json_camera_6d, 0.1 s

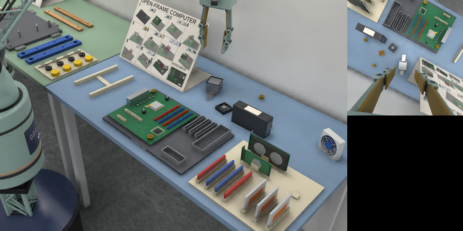R 158 -278 1577, -2 79 61, -90 -28 32, 72. Base. Camera 1744, 1 -79 -61
{"arm": {"position": [0.158, -0.278, 1.577], "rotation": [-0.426, 0.543, -0.724, -0.905, -0.277, 0.324], "gripper": 0.072}, "base": [0.000, 0.000, 0.000]}

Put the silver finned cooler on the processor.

{"arm": {"position": [0.170, -0.277, 1.579], "rotation": [-0.415, 0.553, -0.723, -0.910, -0.257, 0.326], "gripper": 0.072}, "base": [0.000, 0.000, 0.000]}
